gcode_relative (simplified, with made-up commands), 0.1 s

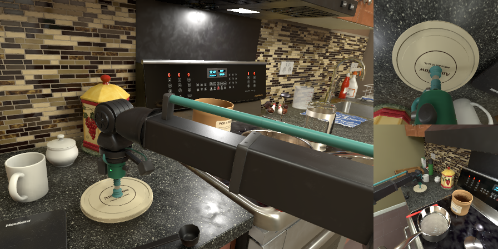R 829 -128 24, 0 0 -100, 0 100 0, 0. Camera 523 274 373, 32 -89 -32, -93 -36 7

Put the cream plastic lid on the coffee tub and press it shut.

G91 G1 X-1.3 Y-6.0 Z19.4
